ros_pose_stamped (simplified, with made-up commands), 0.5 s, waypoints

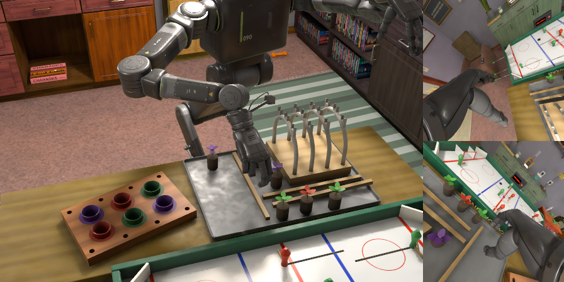R 551 -318 121, 0 0 -100, 100 -7 0, 50, tips 15 14 124, 24 79 125, 6 80 125, -10 40 66, -22 40 59. L 599 81 426, 0 0 -100, -100 0 0, 96, tips 15 12 123, 21 -106 124, 4 -106 125, -13 -107 122, -28 -104 102. Base. Camera 1406 -931 979, -71 40 -58, 50 87 -2
right_pose: {position: {x: 0.5514, y: -0.3179, z: 0.1213}, orientation: {x: -0.730, y: -0.683, z: 0.002, w: 0.001}}
right_gripper: {position: 0.0505}
right_thumb: {thumb_x: 0.0148, thumb_y: 0.0141, thumb_z: 0.1243}
right_index: {index_x: 0.0238, index_y: 0.0794, index_z: 0.1254}
right_middle: {middle_x: 0.0063, middle_y: 0.0799, middle_z: 0.1251}
right_ring: {ring_x: -0.0099, ring_y: 0.0403, ring_z: 0.0660}
right_little: {little_x: -0.0215, little_y: 0.0395, little_z: 0.0592}
left_pose: {position: {x: 0.5994, y: 0.0807, z: 0.4260}, orientation: {x: 0.708, y: -0.707, z: -0.003, w: 0.001}}
left_gripper: {position: 0.0960}
left_thumb: {thumb_x: 0.0151, thumb_y: 0.0120, thumb_z: 0.1231}
left_index: {index_x: 0.0211, index_y: -0.1056, index_z: 0.1242}
left_middle: {middle_x: 0.0040, middle_y: -0.1062, middle_z: 0.1253}
left_ring: {ring_x: -0.0125, ring_y: -0.1069, ring_z: 0.1215}
left_little: {little_x: -0.0281, little_y: -0.1044, little_z: 0.1022}
base: {forward: 0.0000, left: 0.0000, turn_left: 0.000}

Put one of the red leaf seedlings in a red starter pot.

right_pose: {position: {x: 0.6381, y: -0.2107, z: 0.1147}, orientation: {x: -0.610, y: -0.792, z: -0.001, w: -0.001}}
right_gripper: {position: 0.0507}
right_thumb: {thumb_x: 0.0147, thumb_y: 0.0144, thumb_z: 0.1243}
right_index: {index_x: 0.0238, index_y: 0.0799, index_z: 0.1254}
right_ring: {ring_x: -0.0099, ring_y: 0.0404, ring_z: 0.0662}
right_little: {little_x: -0.0213, little_y: 0.0395, little_z: 0.0589}
left_pose: {position: {x: 0.5995, y: 0.0812, z: 0.4260}, orientation: {x: 0.707, y: -0.707, z: -0.003, w: 0.001}}
base: {forward: 0.0001, left: 0.0000, turn_left: 0.000}
